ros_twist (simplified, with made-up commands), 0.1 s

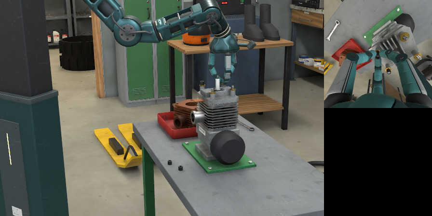R 408 -411 259, -1 1 -100, -96 27 1, 9, tips 0 -13 152, 11 6 152, -11 6 153. Base. Camera -1030 -1163 664, 78 55 -30, 57 -82 -3

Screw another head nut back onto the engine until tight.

twist: {linear: {x: 0.002, y: 0.007, z: -0.009}, angular: {x: -0.04, y: -0.07, z: 1.35}}
gripper: {position: 0.011}
thumb: {thumb_x: 0.000, thumb_y: -0.012, thumb_z: 0.000}
index: {index_x: 0.000, index_y: 0.000, index_z: 0.000}
middle: {middle_x: 0.000, middle_y: 0.000, middle_z: 0.000}
cmd_vel: {linear: {x: 0.000, y: 0.000}, angular: {z: 0.00}}
